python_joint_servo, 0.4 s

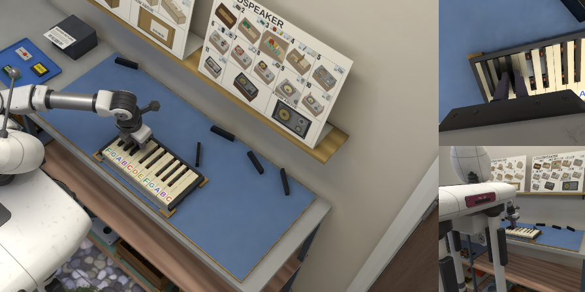R joints -80 105 70 132 74 87 -56, 609 51 58, 21 -2 -98, 1 -100 2, 13. Torso joints 447. Base. Camera -78 -715 1480, 48 33 -81, 65 -76 7
arm.servo_j([-1.389, 1.836, 1.214, 2.295, 1.297, 1.513, -0.978])
arm.gripper.move(0.013)
torso.move(0.447)
base.move(0.000, 0.000, 0.000)

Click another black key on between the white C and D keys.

arm.servo_j([-1.391, 1.848, 1.189, 2.277, 1.272, 1.528, -0.967])
arm.gripper.move(0.024)
